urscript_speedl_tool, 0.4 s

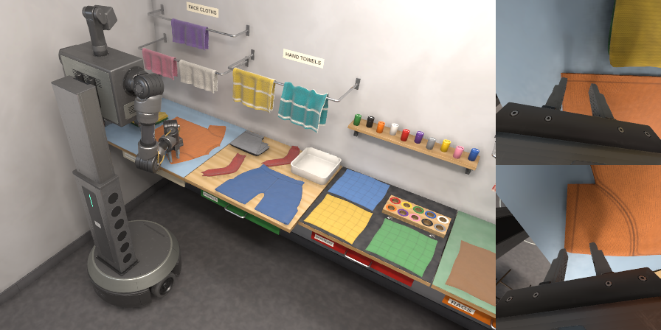R -381 1301 1798, 0 100 0, 72 0 69, 40. L -595 1299 2062, 0 100 2, 70 -1 71, 40. Base. Camera 2112, 2 60 80, 100 -3 0

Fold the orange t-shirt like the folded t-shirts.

speedl(in_tool([0.017, 0.013, 0.022, 0.02, 0.01, -0.42]), a=5) # right
rq_move(162) # right
speedl(in_tool([-0.002, -0.003, 0.027, 0.03, -0.03, -0.34]), a=5) # left
rq_move(162) # left
set_base([0.000, 0.000, 0.000])
